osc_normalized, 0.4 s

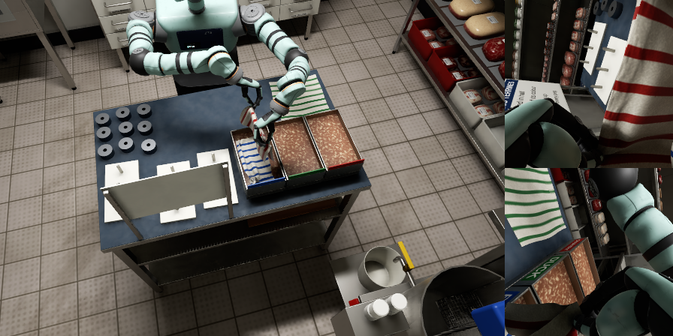R 562 173 1064, 49 7 -87, -13 99 0, 0, tips 15 37 102, 17 49 104, 6 41 105. L 727 196 1062, 51 7 -86, -14 99 0, 0, tips 12 -36 102, 16 -47 105, 4 -48 103. Base. Camera 1399 67 2075, -50 6 -87, 12 99 0

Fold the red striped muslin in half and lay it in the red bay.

[0.006, -0.025, 0.003, 0.005, 0.000, 0.000, 1.00, 0.000, 0.000, 0.000, 0.000, 0.000, 0.000, 0.000, 0.000, 0.000, 0.003, -0.024, 0.003, 0.004, 0.000, 0.000, 1.00, 0.000, 0.000, 0.000, 0.000, 0.000, 0.000, 0.000, 0.000, 0.000, -0.015, 0.131, -0.005]
